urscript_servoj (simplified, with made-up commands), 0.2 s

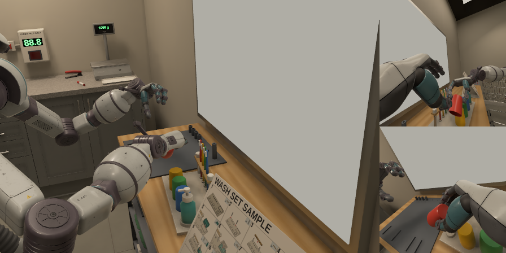R joints 84 45 -70 110 60 -28 65, 714 58 179, -10 78 -62, 96 24 15, 47, tips 21 22 153, 34 89 155, 9 90 155. L joints 47 40 0 104 116 -62 -28, 683 229 294, 5 -84 -54, -56 42 -71, 80, tips 21 -8 153, 33 -108 155, 9 -108 155. Torso joints 440. Base. Camera 613 -1238 762, 14 92 -36, 98 -17 -5
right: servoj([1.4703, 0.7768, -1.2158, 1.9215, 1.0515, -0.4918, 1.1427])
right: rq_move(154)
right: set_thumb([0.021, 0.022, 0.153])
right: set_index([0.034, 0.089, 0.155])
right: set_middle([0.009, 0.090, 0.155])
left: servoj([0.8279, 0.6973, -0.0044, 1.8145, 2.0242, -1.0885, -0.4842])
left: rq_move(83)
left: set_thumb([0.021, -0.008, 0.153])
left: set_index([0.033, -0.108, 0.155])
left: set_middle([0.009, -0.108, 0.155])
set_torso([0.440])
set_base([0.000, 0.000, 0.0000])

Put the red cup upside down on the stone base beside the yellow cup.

right: servoj([1.4668, 0.7404, -1.1763, 1.9720, 0.8456, -0.7083, 1.3234])
right: rq_move(185)
right: set_thumb([0.022, 0.037, 0.151])
right: set_index([0.033, 0.082, 0.154])
right: set_middle([0.009, 0.082, 0.153])
left: servoj([0.8376, 0.7611, -0.0238, 1.8628, 1.9541, -1.0706, -0.5026])
left: rq_move(84)
left: set_thumb([0.021, -0.007, 0.153])
set_base([0.000, 0.000, 0.0001])
